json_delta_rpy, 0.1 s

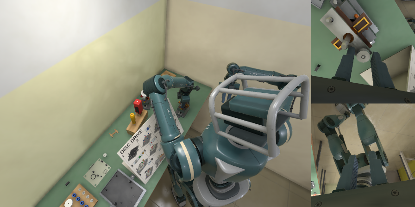R 321 -235 195, -46 18 -87, -36 -93 0, 20. L 431 10 131, 0 0 -100, -97 25 0, 28. Base. Camera -100 368 958, 57 -18 -80, -31 -95 -1

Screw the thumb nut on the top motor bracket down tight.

{"left": {"grip": 0.00}}
